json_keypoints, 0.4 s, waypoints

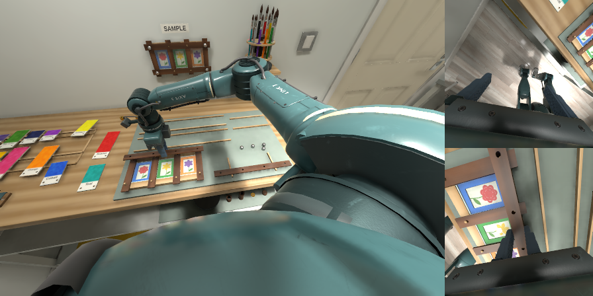R 519 -119 918, 0 0 -100, 86 -51 0, 23. L 331 251 1129, 0 0 -100, 0 -100 0, 110. Base. Head -40 48. Camera 90 -51 1349, 51 -43 -74, -64 -77 0
{"right": {"points": [518.8, -118.4, 1038.4, 500.5, -107.8, 918.3, 537.6, -129.6, 918.5]}, "left": {"points": [331.4, 251.4, 1248.9, 331.6, 186.3, 1129.0, 331.3, 316.3, 1128.9]}, "base": [0.0, 0.0, 0.000], "head": [-0.698, 0.836]}

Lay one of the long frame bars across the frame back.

{"right": {"points": [519.4, -120.6, 1035.0, 503.2, -111.3, 914.9, 536.3, -130.4, 915.0]}, "left": {"points": [331.5, 251.2, 1248.8, 331.7, 186.1, 1128.9, 331.5, 316.1, 1128.8]}, "base": [0.2, 0.2, 0.000], "head": [-0.695, 0.835]}
